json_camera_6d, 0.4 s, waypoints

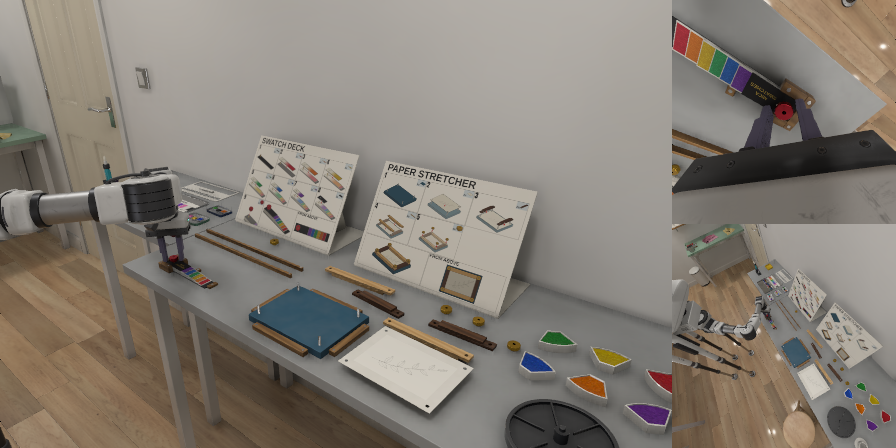R -455 90 1422, 3 91 41, -99 7 -8, 33. Base. Camera 680, -3 -91 -41
{"arm": {"position": [-0.455, 0.090, 1.422], "rotation": [0.098, 0.401, -0.911, -0.995, 0.066, -0.078], "gripper": 0.033}, "base": [0.000, 0.000, 0.000]}

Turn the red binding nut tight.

{"arm": {"position": [-0.455, 0.090, 1.422], "rotation": [0.152, 0.396, -0.906, -0.988, 0.088, -0.127], "gripper": 0.000}, "base": [0.000, 0.000, 0.000]}
